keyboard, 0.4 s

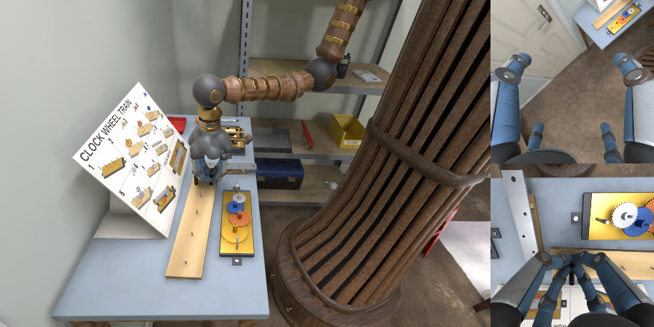R -78 526 601, 0 100 0, -69 0 -72, 8, tips 0 -14 178, 13 1 179, -1 14 178, -14 -1 179. L 317 -7 -10, -51 86 -2, -8 -2 100, 195, tips 0 110 179, 110 0 179, 0 -110 179, -110 0 179. Camera 575, 4 61 79, 100 -6 0

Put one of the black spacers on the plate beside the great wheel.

R> d7 r60 s19 k2 j3 x8 thumb 0 1 -1 index -1 -2 -1 middle 1 -2 -1 ring 2 1 -2
